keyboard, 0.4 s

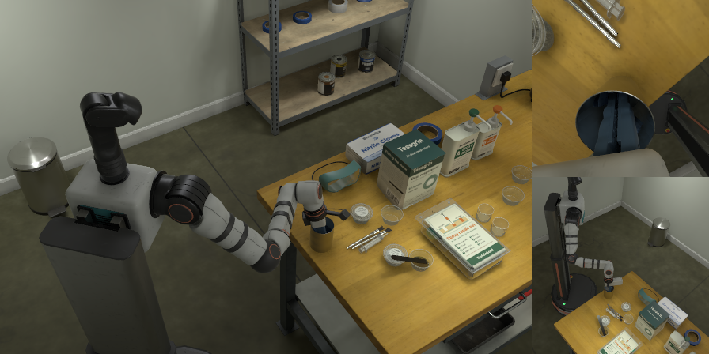R 150 1411 1132, 24 97 0, 1 0 -100, 2. Camera 1458, -2 71 70, 100 2 0

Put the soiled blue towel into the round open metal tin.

> f1 x2
